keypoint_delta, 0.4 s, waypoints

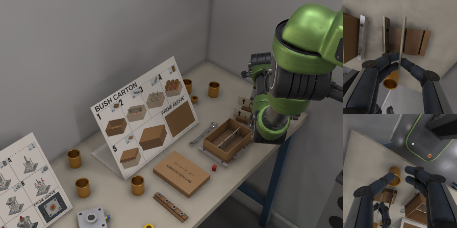R 488 1137 1250, 0 100 0, -11 0 -99, 20, tips 0 -19 145, 12 18 147, -12 18 147. L 371 1161 1344, -4 100 -8, 45 9 89, 0, tips 0 8 144, 12 -7 146, -12 -7 146. Base. Camera 1249, 1 68 74, 100 -2 0

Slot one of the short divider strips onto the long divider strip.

R500500499500499505499500496t500500500i500500500m500500500 L432470369495500493488498497t500486493i500511495m500511495 B500500500
